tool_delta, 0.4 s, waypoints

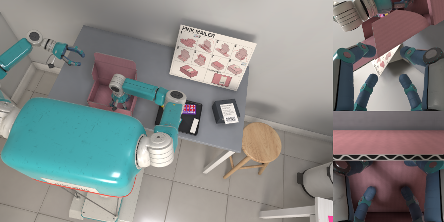R -126 1241 611, -1 100 0, -55 -1 84, 60, tips 0 -37 123, 37 0 123, 0 37 123, -36 0 123. L -321 1040 742, 90 39 -20, -44 85 -29, 49, tips 0 30 123, 32 0 123, 0 -32 123, -32 0 123. Base. Camera 1256, 9 90 42, 99 -10 0

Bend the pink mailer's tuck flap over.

R500498512501499501500t500500500i515500502m500500501r499500502 L512442494462494554482t500491499i488500498m500512497r511500498 B500500500
